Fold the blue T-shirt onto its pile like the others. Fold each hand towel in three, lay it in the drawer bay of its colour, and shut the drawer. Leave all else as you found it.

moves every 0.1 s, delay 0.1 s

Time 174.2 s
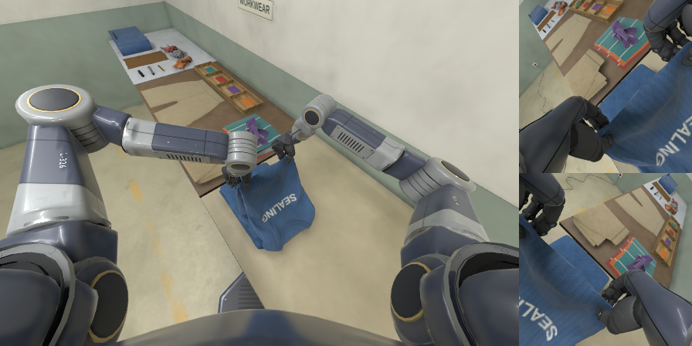C555 R523626355518597482431526568004t519540623i520559625m504558624r487554622l473556610e594582301 L486626328511596476542474413004t516459622i520440625m504441625r488446622l472444609e415549313 E500554

R491503510499499499500 L490504510499500499500
R491504511499500498500 L490504511499500499500
R491504511 L491504511499500499500e494501497
R491503511499500499500 L490504511499500499500
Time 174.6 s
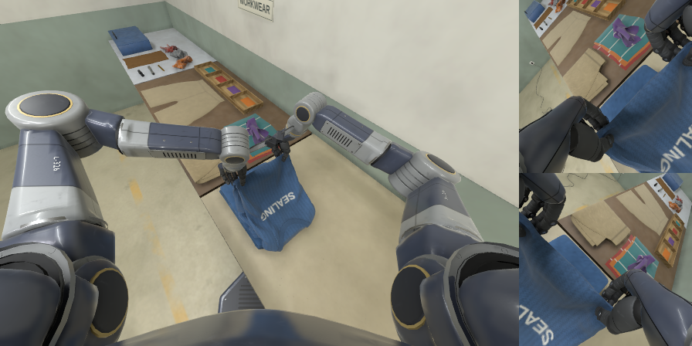C555 R520628360521596480431529567004t519540623i520559625m504558624r487554622l473556610e589581305 L482628333512596474541472413004t516459622i520440625m504441625r488446622l472444609e412551311 E500554

R492503511499500499500 L491504511499500499500
R494502509 L493503508499500500500
R495501506500500499500 L495501506499500500500
L498500502
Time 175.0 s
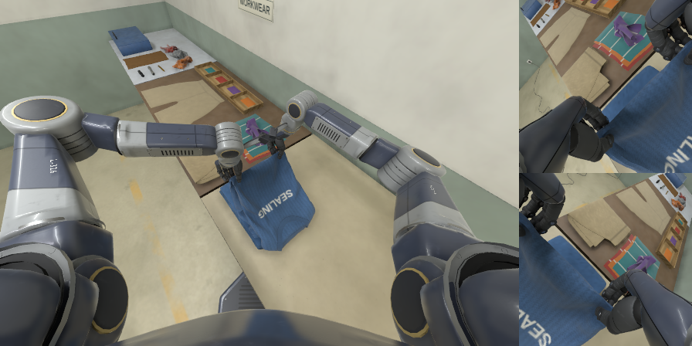C555 R517630365522595479432530566004t519540623i520559625m504558624r487554622l473556610e583581308 L479630338513595472541470414004t516459622i520440625m504441625r488446622l472444609e409552310 E500554

R500500500
L500499499
hold
hold
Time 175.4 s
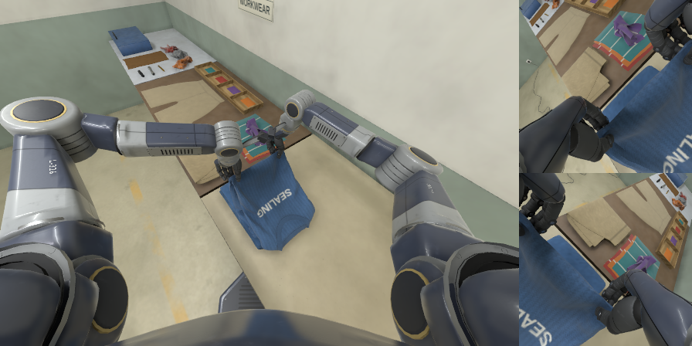C555 R516630366522595479432531566004t519540623i520559625m504558624r487554622l473556610e581580309 L478630338513595472541469414004t516459622i520440625m504441625r488446622l472444609e408552310 E500554

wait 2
Re499500501 L500500498e501500500
R500504498e499505501 L500505498e501504500
R500512498e499513501 L500512499e501513500
R500520499e499519501 L500519499e500521500
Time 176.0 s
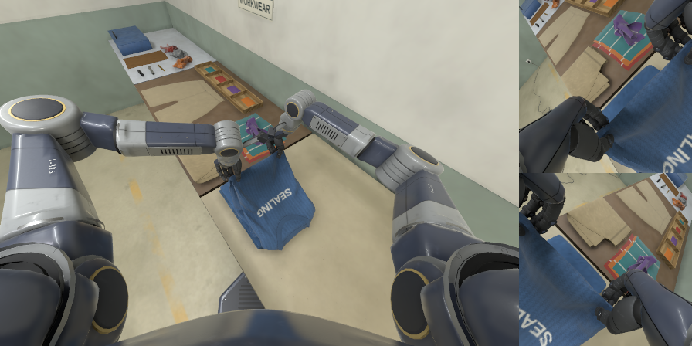C555 R516630366522595479432531566004t519540623i520559625m504558624r487554622l473556610e582579309 L478630338513595472541469414004t516459622i520440625m504441625r488446622l472444609e408551310 E500554

R500524500e498523500 L500523499e500524501
R500523499e498522500 L500524499e501523501
R500520498e499520500 L500521499e501521501
R500517498e499518501 L500517499e500519500
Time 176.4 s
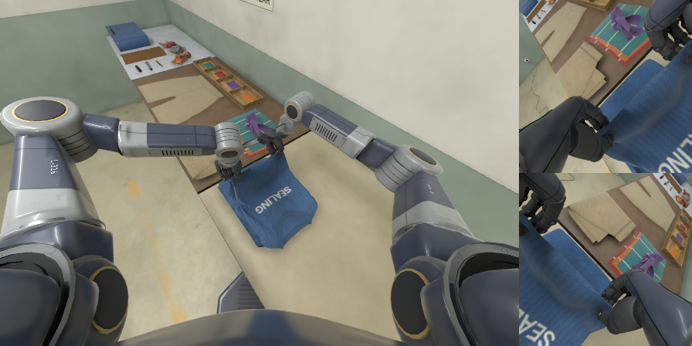C555 R516631366522595479432531566004t519540623i520559625m504558624r487554622l473556610e582580309 L478632338513595472541469414004t516459622i520440625m504441625r488446622l472444609e408551310 E500554

R500510499e499515502 L500510499e500515499
hold
R500499499
hold
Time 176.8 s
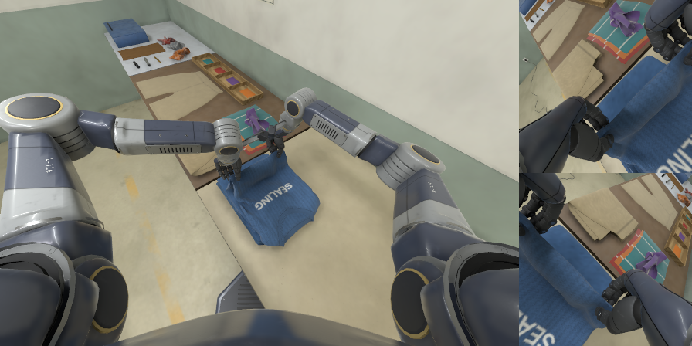C555 R516629366522595479432531566004t519540623i520559625m504558624r487554622l473556610e582579309 L478629338513595472541469414004t516459622i520440625m504441625r488446622l472444609e408551310 E500554

hold
hold
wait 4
R498501501 L498502501499500499500
R495503504499500499500 L495504505
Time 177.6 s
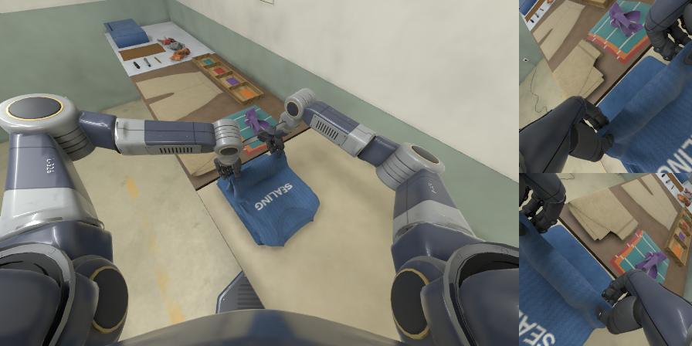C555 R516629366522595479432531566004t519540623i520559625m504558624r487554622l473556610e582579309 L478629338513595472541469414004t516459622i520440625m504441625r488446622l472444609e408551310 E500554

R492506507498500498500 L491506509498500499500
R489507510498500498500 L489508511497499499500
R488509510498500498500 L489510511497499499500
R490510510498500498500 L489510511498500499500
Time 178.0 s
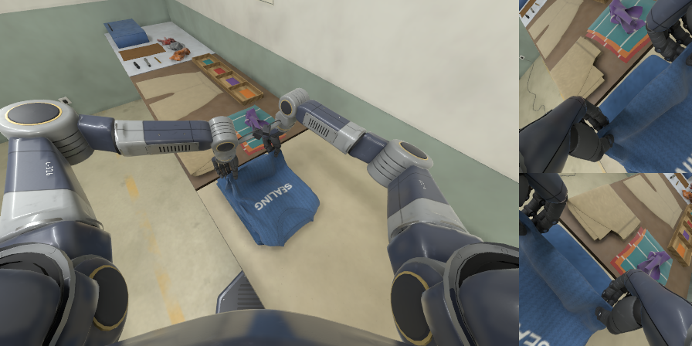C555 R513632369524594476432534565004t519540623i520559625m504558624r487554622l473556610e576579312 L475632342515594469541466415004t516459622i520440625m504441625r488446622l472444609e406554309 E500554

R491510510498500498500 L490510511498500499500
R491510510498499498500 L492510511497500499500e499506500
R491511510499500498500 L492511511497500498500e499507500
R492512509499500498500 L492513511
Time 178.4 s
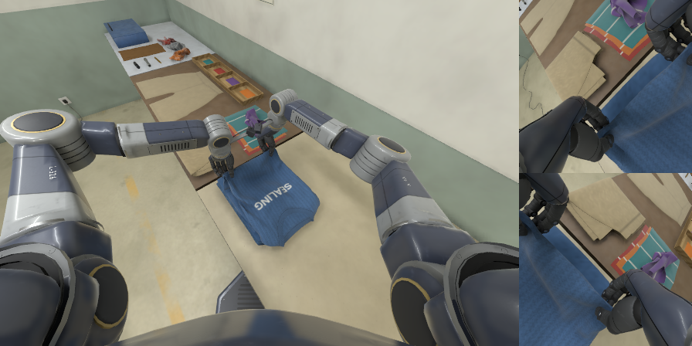C555 R509637374528592473433539564004t519540623i520559625m504558624r487554622l473556610e565579315 L470637347517592465540461417004t516459622i520440625m504441625r488446622l472444609e405557308 E500554

R493512509499500498500 L492513510498500499500
R492512510499500498500 L493512509498500499500
R492513509498500498500 L493513508498500499500
R493512508 L493513508498500499500
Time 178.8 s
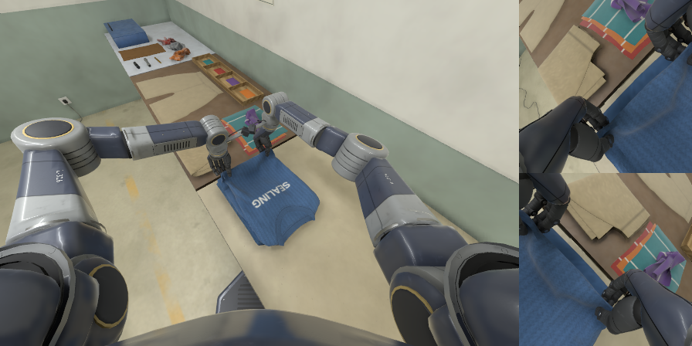C555 R505643379530591470435542563004t519540623i520559625m504558624r487554622l473556610e554578317 L467643352519590461539457419004t516459622i520440625m504441625r488446622l472444609e404561308 E500554

R495510507499500499500 L495511506
R497507504 L497508504499500500500
R499503500500500499500
R501500499501500499500 L500500500
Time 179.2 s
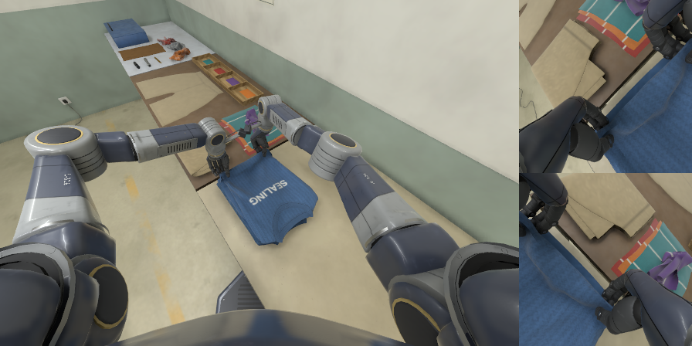C555 R502647382532589468435545562004t519540623i520559625m504558624r487554622l473556610e540577317 L465648355519589459539454420004t516459622i520440625m504441625r488446622l472444609e405565308 E500554

L501499499
hold
hold
hold
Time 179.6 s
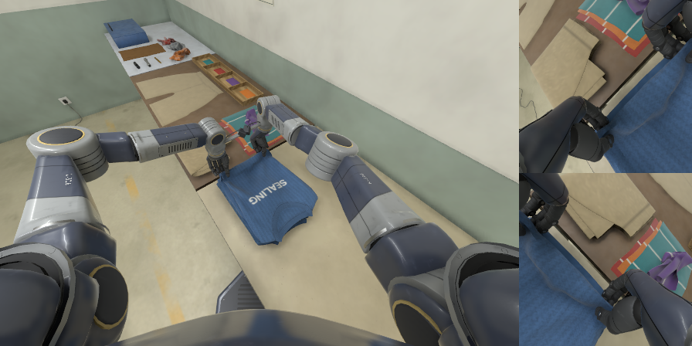C555 R502648383533589469436545562004t519540623i520559625m504558624r487554622l473556610e539577316 L464649356519589459539454420004t516459622i520440625m504441625r488446622l472444609e405566308 E500554

R502499497
R503499496
hold
hold
hold
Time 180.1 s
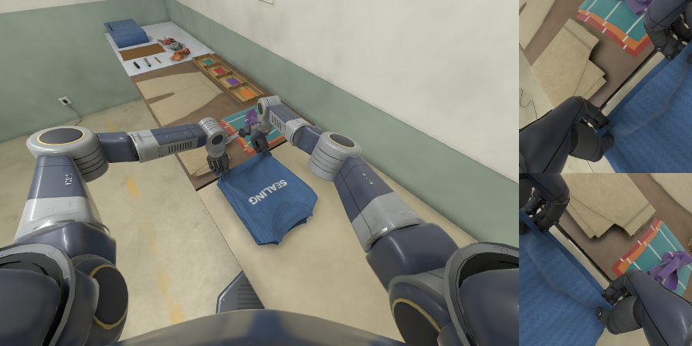C555 R503648382533589469436545562004t519540623i520559625m504558624r487554622l473556610e541577317 L464649356519589459539454420004t516459622i520440625m504441625r488446622l472444609e405566308 E500554

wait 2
R500504497500500501500 L501504498501500500500
R500509496501500502500 L501507497502500500500e502501501
R500507496 L501505497
hold
